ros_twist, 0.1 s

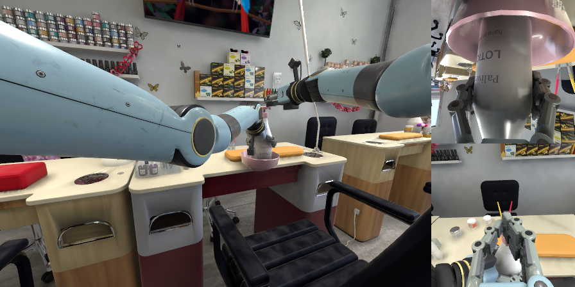R 834 147 282, 70 70 -12, 71 -70 1, 0. L 874 160 101, 80 -7 -60, 9 100 -1, 82. Head 26 12. Camera 164 41 253, 88 43 -21, 44 -90 0

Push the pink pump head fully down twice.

right_twist: {linear: {x: -0.002, y: -0.003, z: -0.013}, angular: {x: 0.00, y: 0.00, z: 0.00}}
right_gripper: {position: 0.000}
left_twist: {linear: {x: 0.000, y: 0.000, z: 0.000}, angular: {x: 0.00, y: 0.00, z: 0.00}}
left_gripper: {position: 0.057}
head: {pan: 0.00, tilt: 0.00}
